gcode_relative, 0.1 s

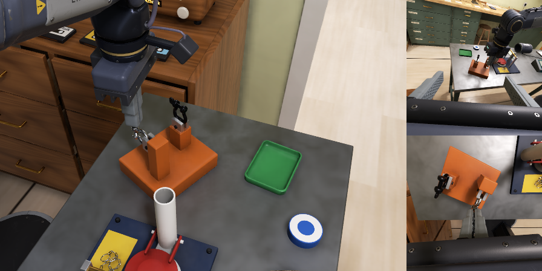R 408 -224 124, 0 0 -100, -70 -71 0, 2. L 408 77 315, 31 -85 -43, -89 -41 17, 110. Camera 267 -667 555, 36 60 -72, 87 -49 3

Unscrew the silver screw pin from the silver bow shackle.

T1 G91 G1 X0.0 Y0.0 Z0.0 A0.0 B0.0 C10.0 S0.0
T2 G91 G1 X-0.1 Y0.5 Z0.0
